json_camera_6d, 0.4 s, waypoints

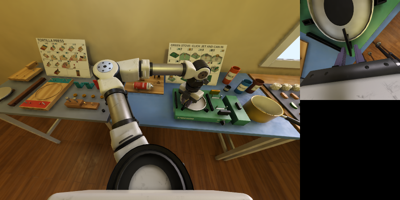R 207 21 584, 1 65 76, 64 59 -50, 26. Base. Head 0 50. Camera 566, 0 -64 -77
{"arm": {"position": [0.207, 0.021, 0.584], "rotation": [0.772, -0.490, 0.404, 0.636, 0.585, -0.504], "gripper": 0.026}, "base": [0.000, 0.000, 0.000], "head": [0.001, 0.872]}

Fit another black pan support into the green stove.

{"arm": {"position": [0.207, -0.013, 0.544], "rotation": [0.772, -0.491, 0.404, 0.636, 0.585, -0.504], "gripper": 0.026}, "base": [0.000, 0.000, 0.000], "head": [0.001, 0.872]}
